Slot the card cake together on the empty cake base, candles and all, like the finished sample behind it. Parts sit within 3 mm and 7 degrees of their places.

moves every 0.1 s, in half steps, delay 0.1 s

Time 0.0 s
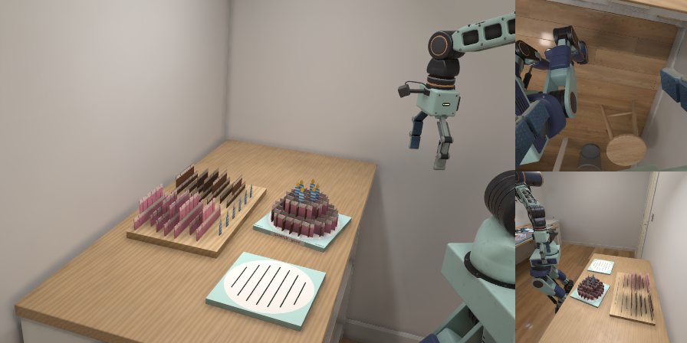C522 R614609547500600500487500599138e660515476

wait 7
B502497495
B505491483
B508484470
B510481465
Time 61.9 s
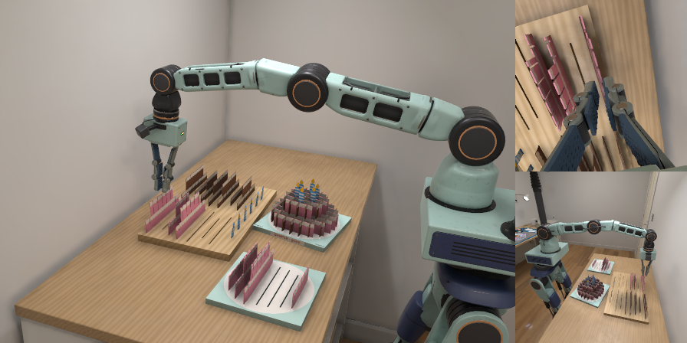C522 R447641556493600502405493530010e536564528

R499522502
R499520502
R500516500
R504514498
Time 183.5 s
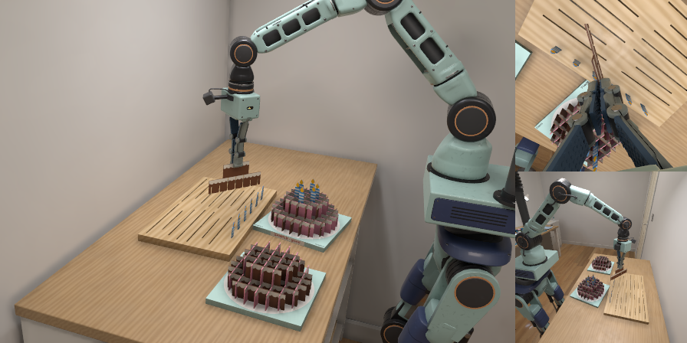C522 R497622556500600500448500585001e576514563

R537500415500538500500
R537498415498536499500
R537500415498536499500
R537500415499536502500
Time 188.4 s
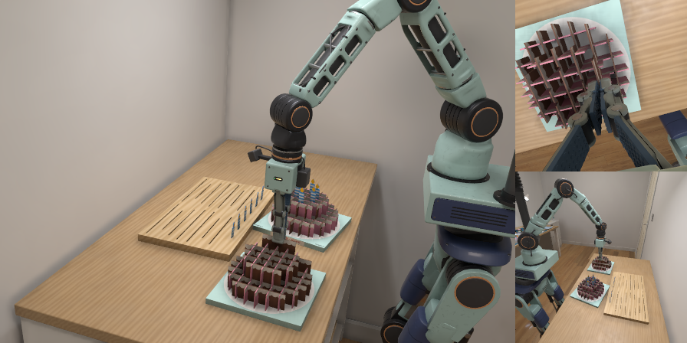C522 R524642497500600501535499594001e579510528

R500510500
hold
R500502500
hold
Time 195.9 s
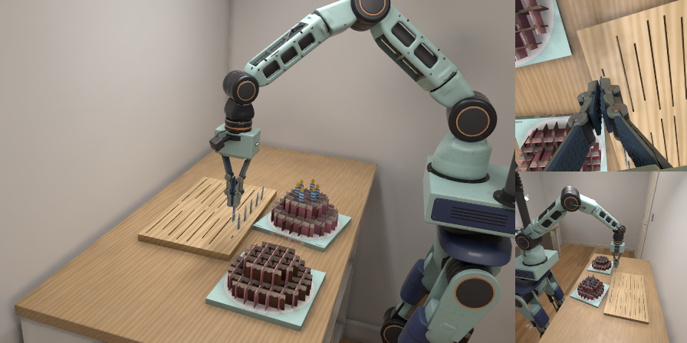C522 R497633530500600500405500530001e569520559

R524456420500504500500
R530480404e506488463
R530492402500502500500
R530500402498504499500
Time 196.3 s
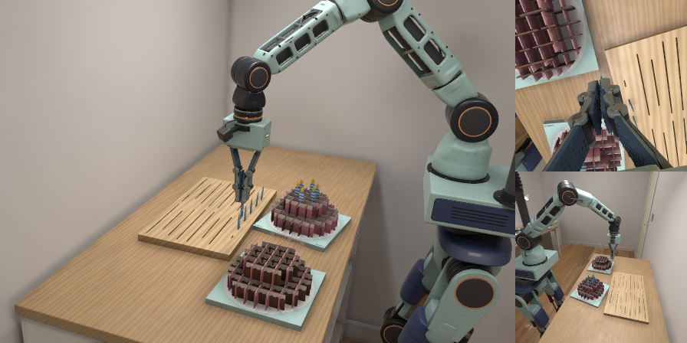C522 R503627514500600501405499532001e571516553

R532502400
R529506409
R526508422500502500500
R519510445
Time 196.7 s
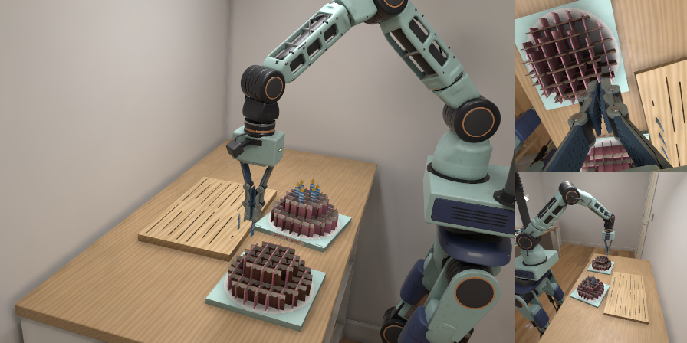C522 R510628492500600501406500534001e570516540

R511510467
R503506487497500500500
hold
R500500500
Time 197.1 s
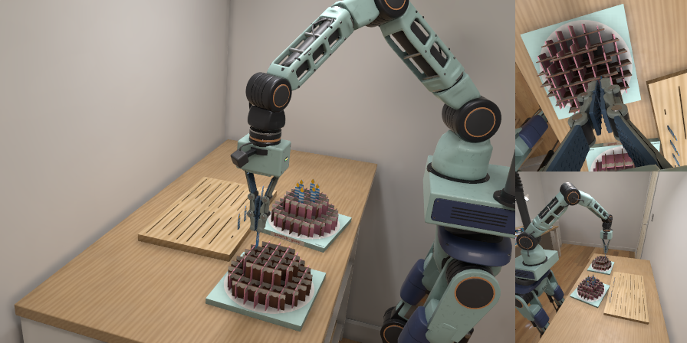C522 R511630487500600500406500535001e570517538

hold
hold
R500504500
R497510500
R497512500
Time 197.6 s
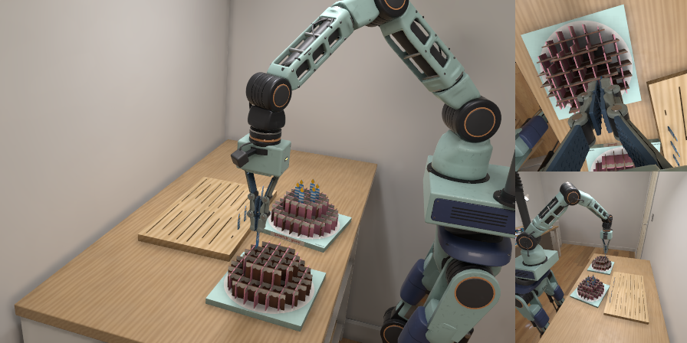C522 R511630487500600500406500535001e569518538

R499512502
R500510500
R500508500
R500508500
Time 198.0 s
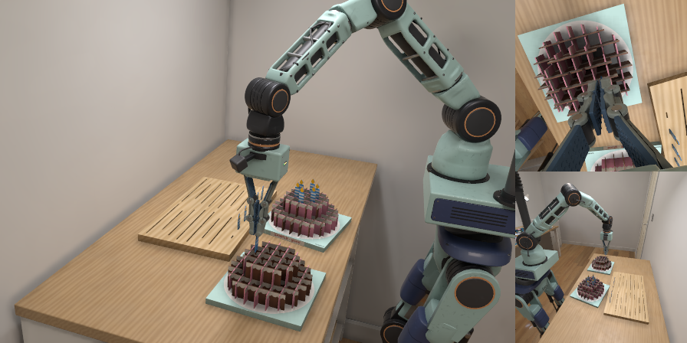C522 R511632487500600500406500535001e569518538

R500508500
R500508500
R500510500
R501510498
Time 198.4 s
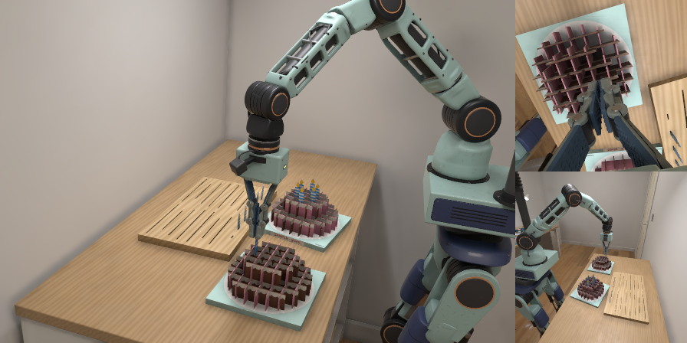C522 R511634487500600500406500535001e568519538

R501508498
R500508500
R500508500
R500506500
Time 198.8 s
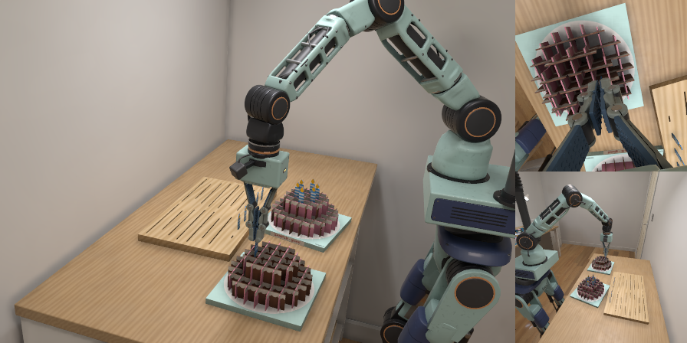C522 R511636487500600500406500535001e567520537

hold
hold
hold
R500500500500500500510
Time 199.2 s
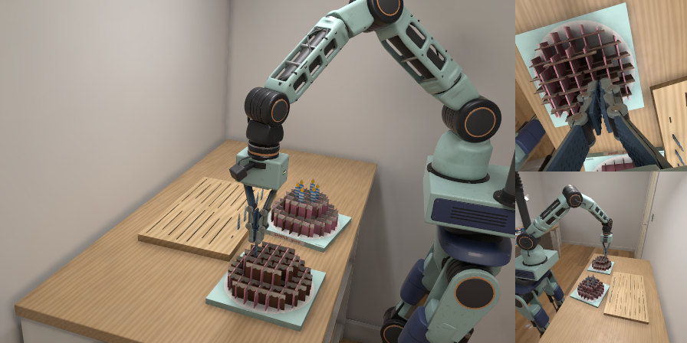C522 R511637487500600500406500535001e567520537

R500500500500500500504
R500492500
R500482500
R499466510
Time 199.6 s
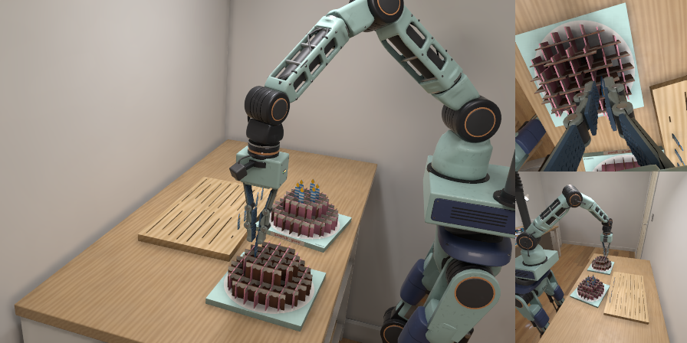C522 R511636487500600500406500535010e567520537

R496450526
R491450553
R486468583
R483486599501498498500
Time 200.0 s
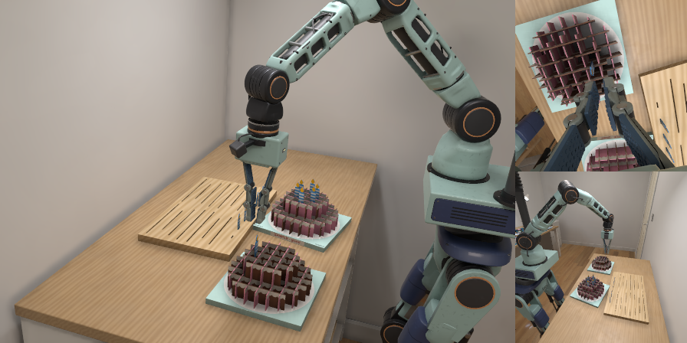C522 R510626495500600500406500534010e571515541

R480494602
R480498602
R481502603500498500500
R483506602
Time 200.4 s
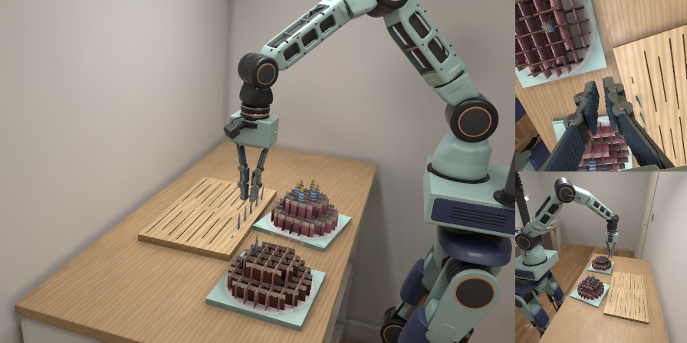C522 R505625518500600500406500533010e574513552

R481512600502498501500
R482528593503498500500
R487552579501498498500e482528542
R489572555500498500500
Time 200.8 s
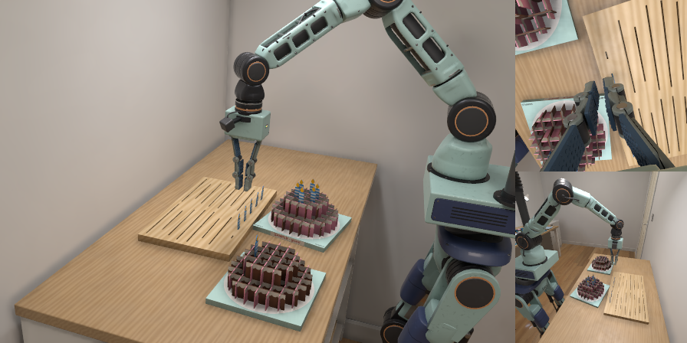C522 R501631540500600500405500532010e573516564

R494580532502498501500
R498570514
R499550504
R500526503
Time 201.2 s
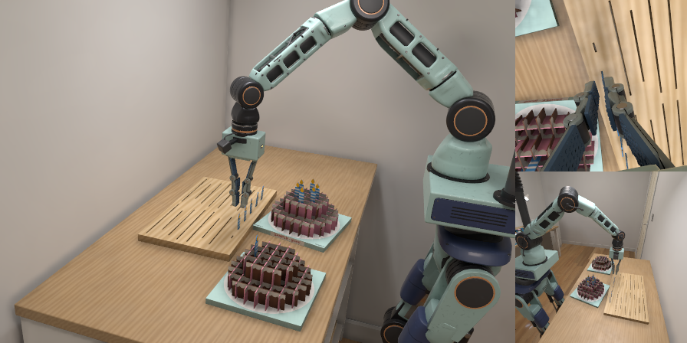C522 R500645545500600500405500531010e568522566

R499510502
hold
R500500500
hold
R500502500
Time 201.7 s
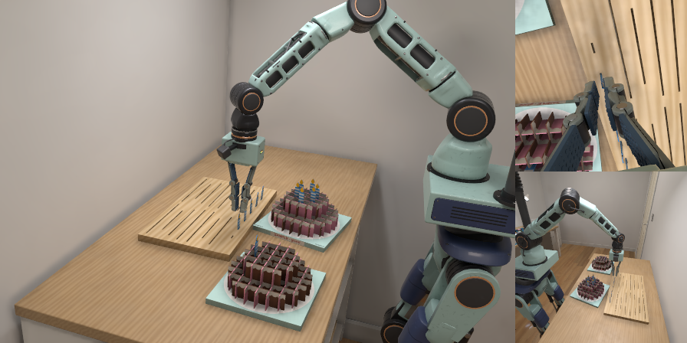C522 R500647545500600501405500531010e567524566

R499508502
R499516502498498499500
R498526499
R498526499499498502500
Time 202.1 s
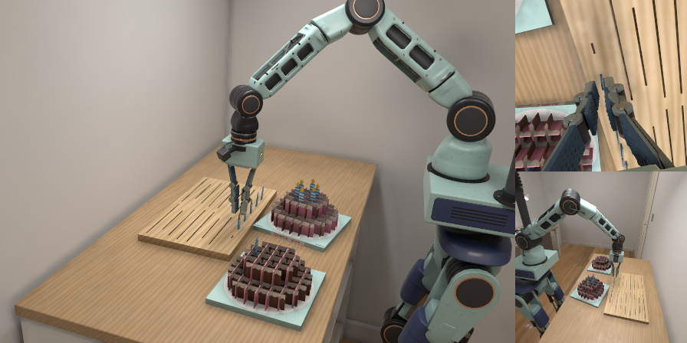C522 R500651545500600500405500530010e566526567

R500520500
R502512501
hold
hold
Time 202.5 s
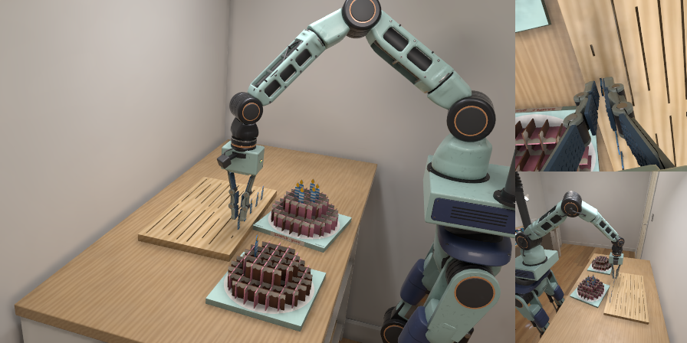C522 R500654545500600500404500529010e565527567

R500498500500500500490
hold
hold
hold
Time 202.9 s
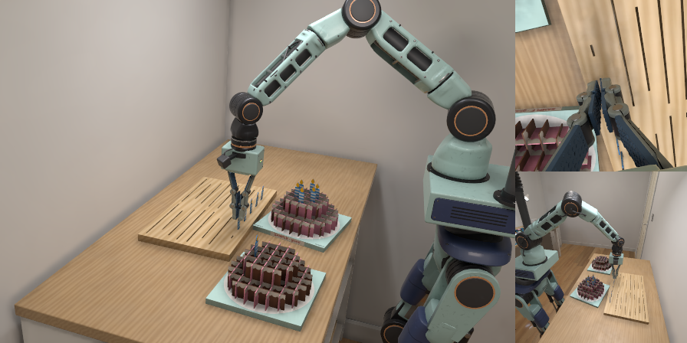C522 R500654545500600500404500529001e565527567

hold
hold
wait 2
R500486500
R500470500
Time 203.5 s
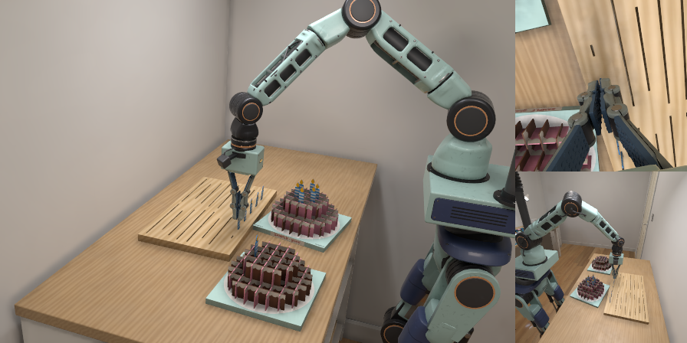C522 R500653545500600500404500529001e565527567

R500442500
R501420498
R502402494
R505398486500502497500
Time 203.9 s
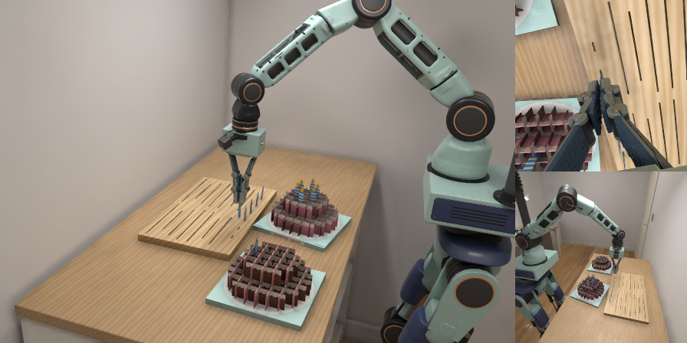C522 R500639544499600500404499529001e570521567

R512402465500504497500
R520416443
R527442423500502500500
R532464409
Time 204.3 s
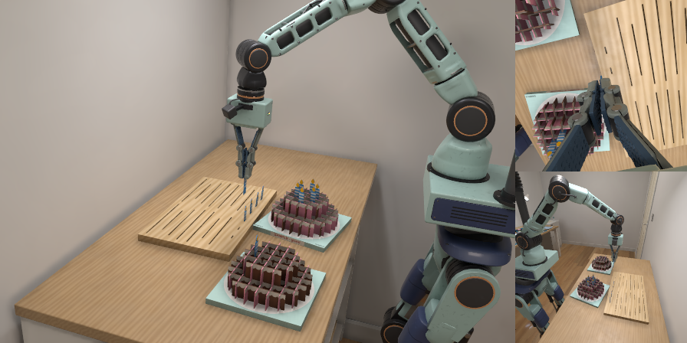C522 R504618533499600500405499531001e579510560

R534484400498502499500
R536494396498504499500
R536500396
R536504398500502500500
